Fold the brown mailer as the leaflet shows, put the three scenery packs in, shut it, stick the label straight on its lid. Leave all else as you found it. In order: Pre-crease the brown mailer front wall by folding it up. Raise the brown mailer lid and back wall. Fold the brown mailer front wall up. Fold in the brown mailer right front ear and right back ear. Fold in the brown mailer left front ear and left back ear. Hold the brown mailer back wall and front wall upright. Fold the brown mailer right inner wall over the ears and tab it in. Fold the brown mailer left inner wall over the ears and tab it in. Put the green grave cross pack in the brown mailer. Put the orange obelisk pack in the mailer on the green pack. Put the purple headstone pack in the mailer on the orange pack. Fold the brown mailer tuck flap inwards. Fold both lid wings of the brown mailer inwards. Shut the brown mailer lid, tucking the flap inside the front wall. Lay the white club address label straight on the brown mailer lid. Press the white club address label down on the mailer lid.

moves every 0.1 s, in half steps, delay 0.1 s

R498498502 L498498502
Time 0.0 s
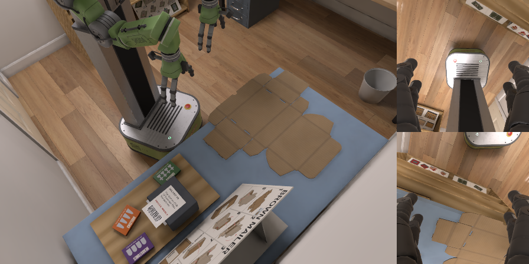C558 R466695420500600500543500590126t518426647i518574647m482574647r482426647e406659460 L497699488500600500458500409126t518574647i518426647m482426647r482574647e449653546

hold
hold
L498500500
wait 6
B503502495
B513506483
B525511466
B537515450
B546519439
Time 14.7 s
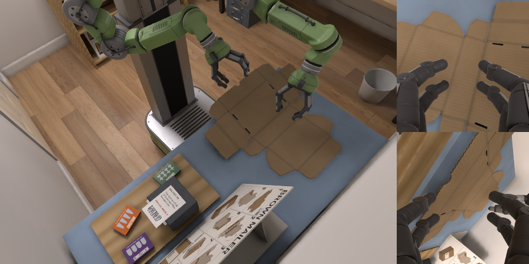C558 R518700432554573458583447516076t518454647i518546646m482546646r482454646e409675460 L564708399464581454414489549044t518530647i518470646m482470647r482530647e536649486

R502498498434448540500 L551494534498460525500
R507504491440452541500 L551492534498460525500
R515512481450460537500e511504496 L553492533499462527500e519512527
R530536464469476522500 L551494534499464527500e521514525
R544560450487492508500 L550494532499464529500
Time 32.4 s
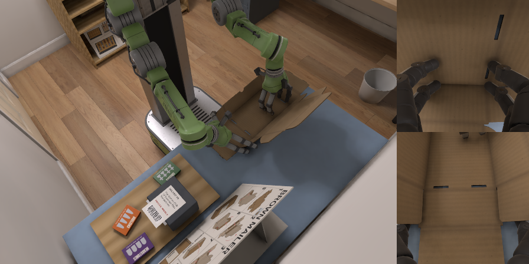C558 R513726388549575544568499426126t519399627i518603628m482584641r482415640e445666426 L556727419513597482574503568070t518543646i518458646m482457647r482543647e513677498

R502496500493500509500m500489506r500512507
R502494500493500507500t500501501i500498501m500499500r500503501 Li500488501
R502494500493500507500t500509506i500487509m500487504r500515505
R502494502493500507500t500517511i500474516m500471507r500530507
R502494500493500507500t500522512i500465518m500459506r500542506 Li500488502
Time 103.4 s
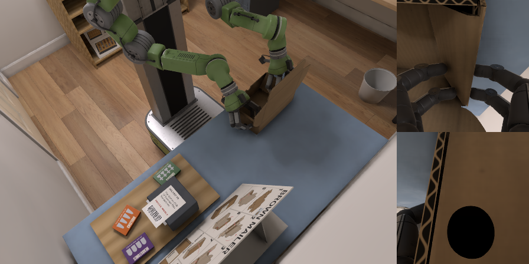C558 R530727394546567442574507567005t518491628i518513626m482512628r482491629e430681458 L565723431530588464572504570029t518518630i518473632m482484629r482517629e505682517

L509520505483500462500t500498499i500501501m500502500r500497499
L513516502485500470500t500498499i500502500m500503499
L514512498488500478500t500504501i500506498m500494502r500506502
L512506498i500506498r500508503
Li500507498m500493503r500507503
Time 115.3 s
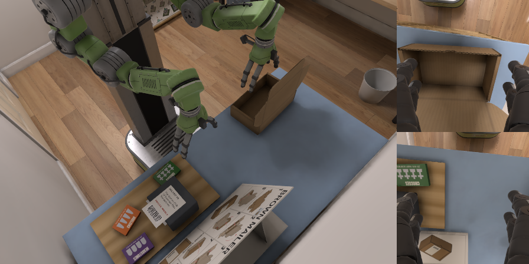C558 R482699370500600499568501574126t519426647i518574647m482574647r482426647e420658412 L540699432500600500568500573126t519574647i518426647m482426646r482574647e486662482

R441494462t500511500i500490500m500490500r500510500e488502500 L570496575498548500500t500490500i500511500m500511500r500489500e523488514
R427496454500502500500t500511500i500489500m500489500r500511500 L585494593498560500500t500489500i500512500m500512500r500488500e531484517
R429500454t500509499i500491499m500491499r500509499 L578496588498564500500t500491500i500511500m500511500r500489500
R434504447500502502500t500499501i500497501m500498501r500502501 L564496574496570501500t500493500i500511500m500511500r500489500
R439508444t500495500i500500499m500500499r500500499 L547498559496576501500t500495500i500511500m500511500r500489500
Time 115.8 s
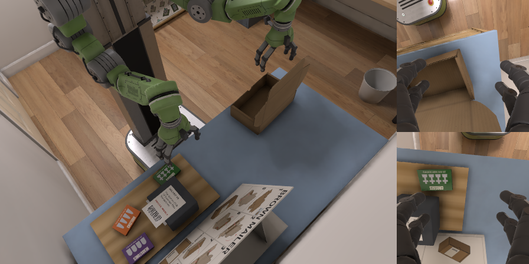C558 R465699358500600500568500573106t519438647i518561647m482561647r482439647e414659411 L558698452497600497595503530102t519560647i518442647m482442647r482558647e494660485

R438518456t500500499i500499500m500499500r500501500 L537498550496580499500t500495500i500511500m500511500r500489500
R437526475 L533498549496580499500t500494500i500511500m500511500r500489500
R456520490t500506500 L531498549496580499500t500492500i500512500m500511500r500488500
Rt500505501i500493501m500493501r500507501 L531498549493580497500t500492500i500512500m500512500r500488500
Rt500502500i500499500m500499500r500501500 L533500549493580497500t500491500i500512500m500512500r500488500
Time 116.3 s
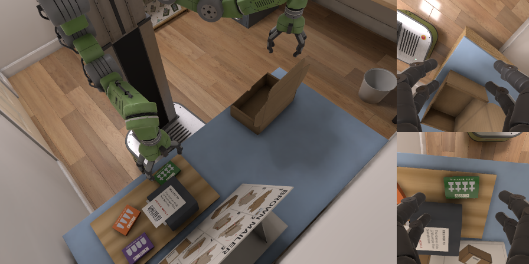C558 R454703351500600500569500573103t519440647i518559647m482559647r482441647e411663411 L567698465495600495591503459075t519550647i518459647m482458647r482541647e500661488

R500498502t500503501i500495501m500495501r500505501 L532500545493576497500t500491500i500512500m500512500r500488500
Rt500499499i500503499m500503499r500497499 L519500529496550499500t500491500i500512500m500512500r500488500
L506498511t500491500i500511500m500512500r500489500
Rm500503499r500497499 Lt500488500i500506500m500506500r500494500
L496498501t500488500i500504500m500505500r500496500
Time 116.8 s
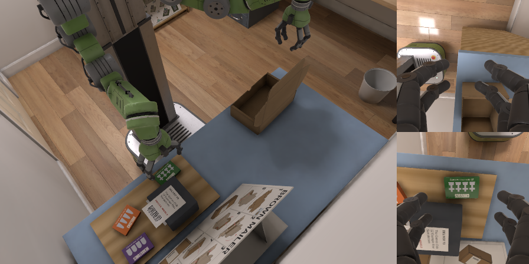C558 R454703351500600499569501573102t519441646i518559646m482559647r482441647e411663411 L572698471494600494571500429045t519535647i518475647m482475647r482525647e504660490

Lt500491500m500501500
Lt500497498i500508498m500508498r500493498
Lt500496500i500501500m500501500r500499500
R496524501502500500500 Lt500496499i500504499m500504499r500496499
R494564499502498500500 Lt500492499i500507498m500507498r500493498
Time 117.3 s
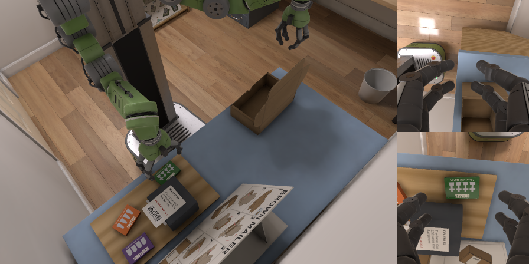C558 R454705351500600500569500573103t519440646i518560646m482559647r482441647e411663411 L572699471494600494571500429030t519525647i518479646m482479646r482521646e504661490

R492592499502496498500 Lt500499500i500498500m500498500r500502500
R494598501500496498500 Lt500500501i500496501m500496501r500504501
R496578501 Lt500502501
R498550500
R498522500
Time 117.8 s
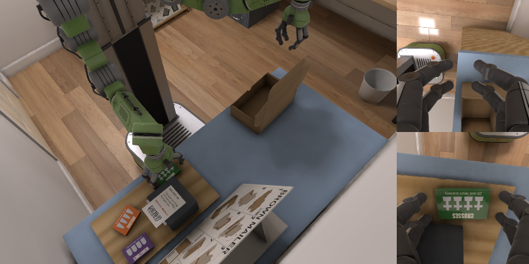C558 R453726351500600501567499574103t519440646i518560646m482559647r482441647e409673413 L572698471494600494571500429030t519523647i518477647m482477647r482522647e504661490

hold
hold
Rt500502500i500499500m500499500r500501500
Rt500508500i500493500m500494500r500506500
Rt500514500i500488500m500488500r500512500
Rt500511500i500487500m500488500r500512500
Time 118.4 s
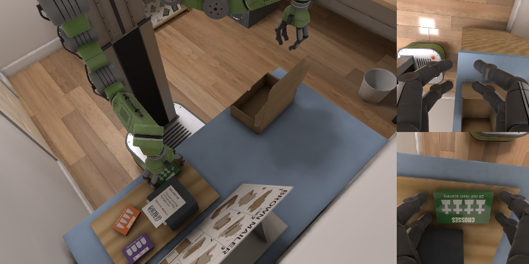C558 R453726351500600500567499574095t519445646i518556646m482556647r482444647e409674414 L572698471494600494571500429030t519523647i518477647m482477647r482523647e504661490

Ri500494500m500495500r500505500
Rt500493500i500499500
Rt500496501i500493501m500494500r500506500
Rt500501501i500487500m500488500r500512500
Rt500507501i500484500m500485500r500516500
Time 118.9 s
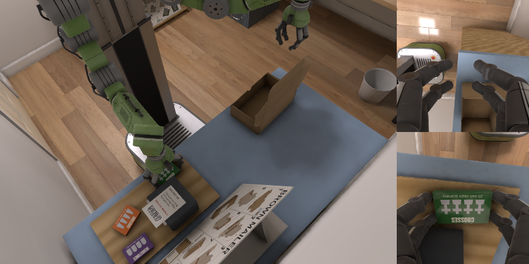C558 R453726351500600500567499574083t519448647i518548647m482547647r482450646e409674414 L572698471494600494571500429030t519523647i518477647m482477647r482523647e504661490

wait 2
Rr500517499
hold
R505480503
R519434507r500516500
R535394512
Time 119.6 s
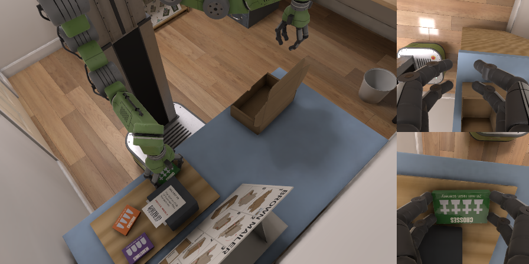C558 R455721351500600500567499574080t519450647i518546647m482545647r482450646e410671413 L572698471494600494571500429030t519523647i518477647m482477647r482523647e504661490

R546378518
R555392533
R567426557502502500500
R581458579502504500500r500517499
R590482588
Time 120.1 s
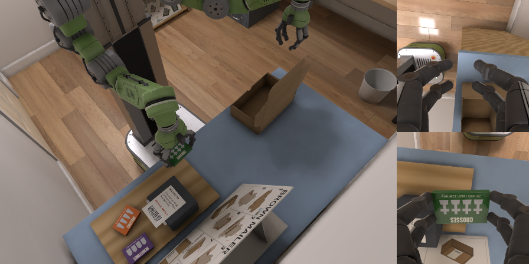C558 R471698363500600500568500573080t519450647i518546647m482545647r482450647e416658412 L572699471494600494571500429030t519523647i518477647m482477647r482523647e504661490

R595494589500502500500
R600500584r500516500
R602500582502502500500
R604500581502502498500
R604498581
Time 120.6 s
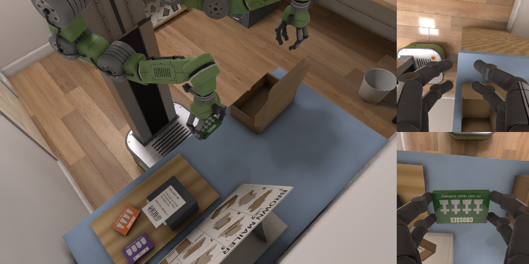C558 R497698385499600500569501572080t519450647i518546647m482545647r482450647e428653414 L572699471494600494571500429030t519523647i518477647m482477647r482523647e504661490

R603498579500502498500r500517499
R605498579
R605498579502502498500
R605498577r500516500
R605500577
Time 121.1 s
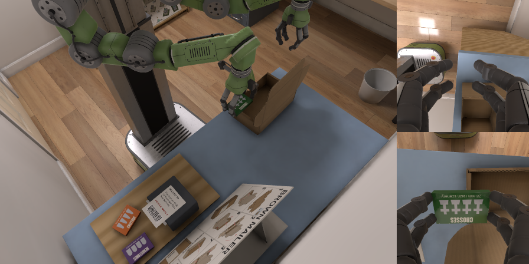C558 R524698406499600500570501571080t519450647i518546647m482545647r482450646e449647418 L572699471494600494571500429030t519523647i518477647m482477647r482523647e504661490

R598512574
R580542565499502496500
R555576549r500517499
R525608526
R505612505
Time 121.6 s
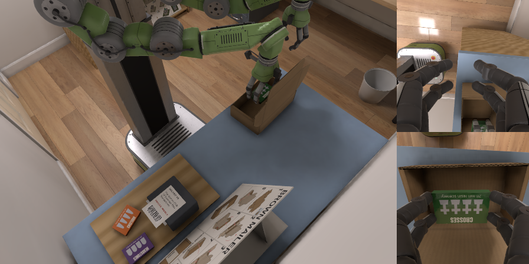C558 R542712421499600500571501570080t519450647i518546647m482545647r482450646e465645424 L572699471494600494571500429030t519523647i518477647m482477647r482523647e504661490

R497590496r500516500
R497558496
R498536498
R498520498t500503500i500493500m500493500r500510500
R498508498t500501500i500499500m500499500r500502500
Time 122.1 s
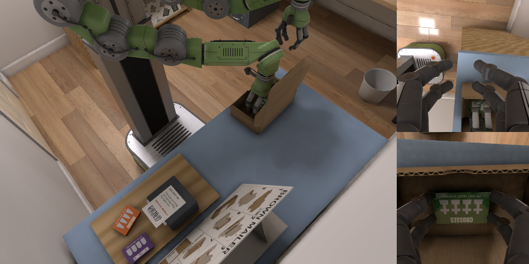C558 R542727420500600500571500570080t519450647i518546647m482545647r482450647e466650424 L572699471494600494571500429030t519523647i518477647m482477647r482523647e504661490

R496502499t500499500i500501500m500501500r500499500
Rt500498500i500501500m500502500r500499500
Rt500498500i500502500m500502500r500498500
Rt500497500i500502500m500502500r500498500
Rt500493500i500510500m500509500r500493500
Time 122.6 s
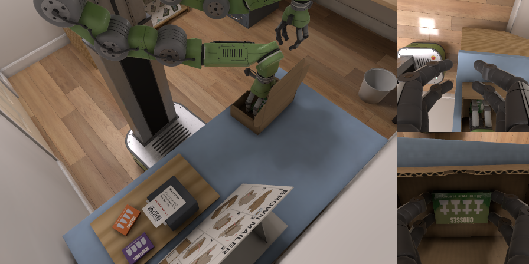C558 R542728420500600500571500570085t519447647i518549647m482548647r482447646e466650424 L572699471494600494571500429030t519523647i518477647m482477647r482523647e504661490

Ri500510500m500510500r500493500
Rt500496499r500496500
hold
hold
hold
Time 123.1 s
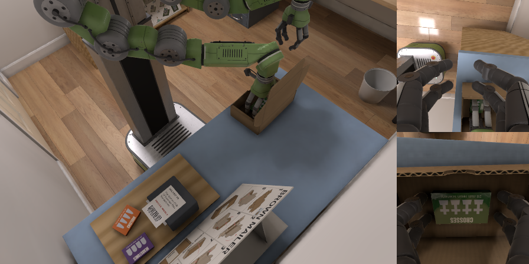C558 R542728420500600500571500570101t519441646i518558647m482558647r482442647e466650424 L572699471494600494571500429030t519523647i518477647m482477647r482523647e504661490

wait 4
R496498501
hold
hold
R496496501
hold
R496494501
R498454500e498494500
R496402499t500504500i500499500m500499500r500502500
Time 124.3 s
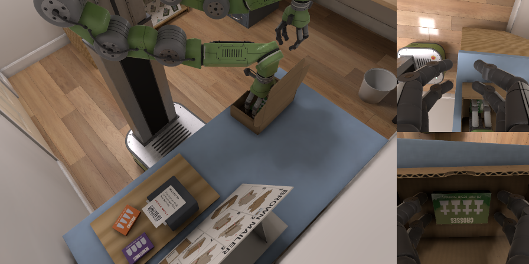C558 R542727420500600500571500570101t519441646i518558647m482558647r482442647e465650424 L572699471494600494571500429030t519523647i518477647m482477647r482523647e504661490

R481376485500504500500t500510500i500493500m500494500r500507500
R460382468500510502500t500513500i500489500m500489500r500512500
R435410444500518502500i500489500m500489500r500512500
R414440424500524502500i500496500m500496500r500505500
R399470410500530502500t500503500i500495500m500496500r500504500
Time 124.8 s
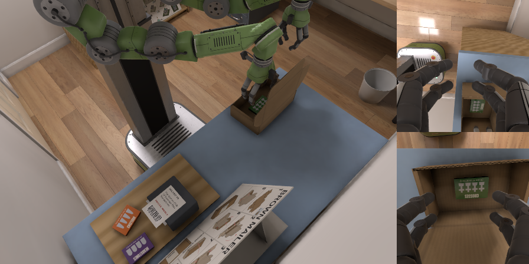C558 R533700412501600500577499564078t519454646i518548647m482548647r482453647e454646420 L572699471494600494571500429030t519523647i518477647m482477647r482523647e504661490

R394486407500534502500t500494501i500496500m500496500r500504500
R395496409500534502500t500495500i500499500m500499500r500501500
R395500409500536502500t500501500i500498500m500498500r500501500
R393500409501536504500t500503500i500496500m500497500r500504500e434514481
R393500409501536504500t500502500i500499500m500499500r500501500e440516482
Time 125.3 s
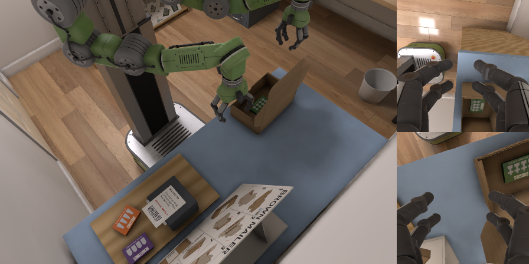C558 R507698389501600500592499538076t519452647i518545647m482545647r482456647e433650413 L572699471494600494571500429030t519523647i518477647m482477647r482523647e504661490

R395502409500536502500t500501500i500499500m500499500r500502500e445520485
R394502407498536502500t500502500i500501500r500498500e451522486 Le502498500
R392502407498534502500
R393502409498536502500
R393502409500536502500t500501500
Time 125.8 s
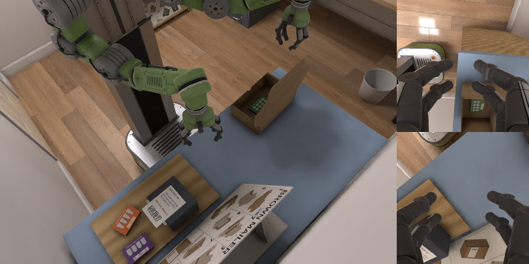C558 R481698365501600500600499508072t519455647i518543647m482544647r482456647e420654410 L572699471494600494571500429030t519523647i518477647m482477647r482523647e504660490

R393504409500536502500
R395502409498534502500
R395504409498534502500
R395504409498536500500
R393504409498536500500
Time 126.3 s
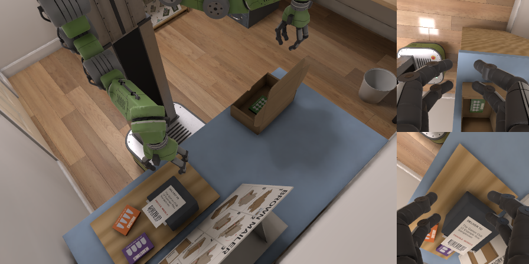C558 R455699341500600501597500477072t519456647i518543647m482544647r482456647e414653403 L572699471494600494571500429030t519523647i518477647m482477647r482523647e504660490

R393506411498532502500
R395510411498526502500
R395516411498520500500
R397518412498514500500
R428514439498508500500
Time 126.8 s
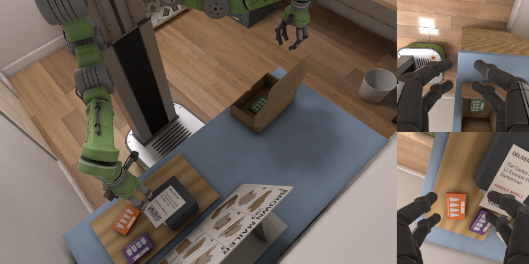C558 R428702317501600501589500455072t519456647i518543647m482544647r482456647e409653389 L572698471494600494571500429030t519523647i518477647m482477647r482523647e504660490

R467506475
hold
hold
R500496502
hold
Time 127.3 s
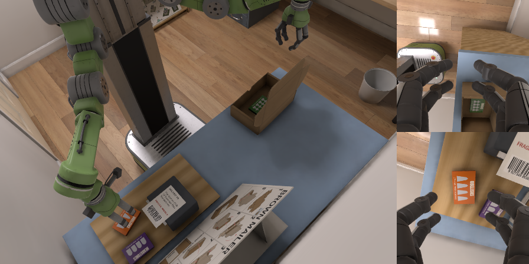C558 R422703312501600500588500453072t519456647i518543647m482544647r482456647e408653386 L572698471494600494571500429030t519523647i518477647m482477647r482523647e504660490

R500514500
R502552502500502502500
R505584503
R504598501498502500500
R502586502
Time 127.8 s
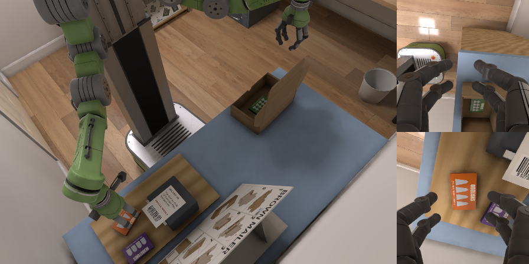C558 R423715312500600501588501452072t519456647i518543647m482544647r482456647e408659387 L572698471494600494571500429030t519523647i518477647m482477647r482523647e504660490

R500558502498500500500
R498528502
hold
R498502502
hold
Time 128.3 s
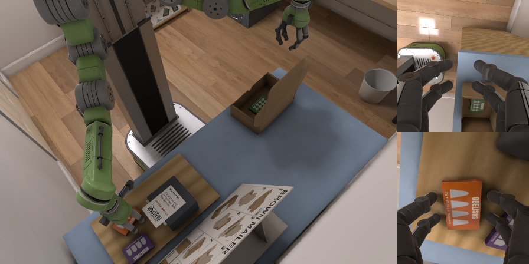C558 R423726312499600500588501452072t519456647i518543647m482544647r482456647e408663388 L572698471494600494571500429030t519523647i518477647m482477647r482523647e504660490

Rt500504500i500496500m500496500r500505500
Rt500510500i500490500m500490500r500510500
Rt500512500i500488500m500488500r500512500
Rt500501500i500498500m500498500r500502500
Rt500505499i500492499m500492499r500508499
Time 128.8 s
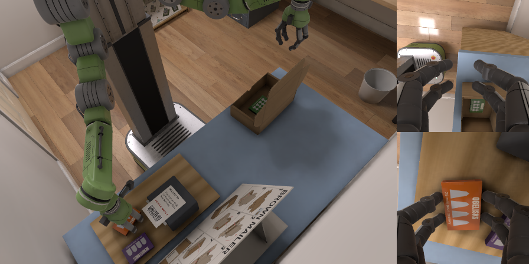C558 R423726312499600500588500452053t519465647i518535647m482535647r482465647e408663388 L572698471494600494571500429030t519523647i518477647m482477647r482523647e504660490

Rt500508498i500488498m500488498r500512498
R498494500t500511498i500485497m500485497r500515497
R498484500
R500466502
R500442502
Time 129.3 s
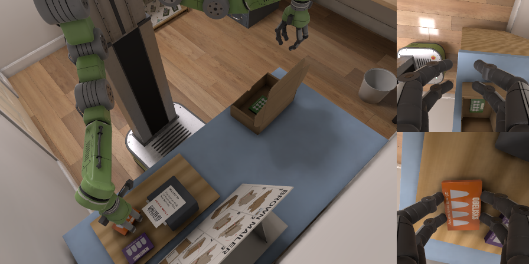C558 R423723312499600500588500452050t519467646i518532646m482533647r482467646e408662388 L572698471494600494571500429030t519523647i518477647m482477647r482523647e504660490

R500422502
R498410502
R498420502
R498452500
hold
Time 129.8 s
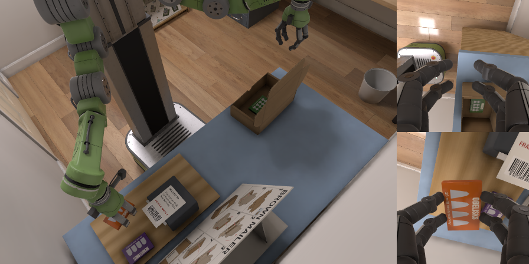C558 R423705312499600499588500452050t519467646i518532646m482533647r482467646e408654387 L572698471494600494571500429030t519523647i518477647m482477647r482523647e504660490

hold
hold
R498498502
R501496506
R527480528500488500500
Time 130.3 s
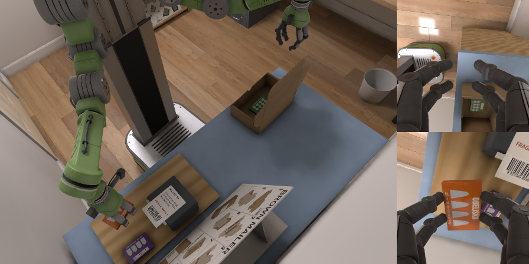C558 R423704312499600500588500452050t519467646i518532646m482533647r482467646e408653387 L572698471494600494571500429030t519523647i518477647m482477647r482523647e504660490

R563460558500474500500
R587460578500466500500
R596476587500462500500
R599490588502460500500
R597496589502460500500
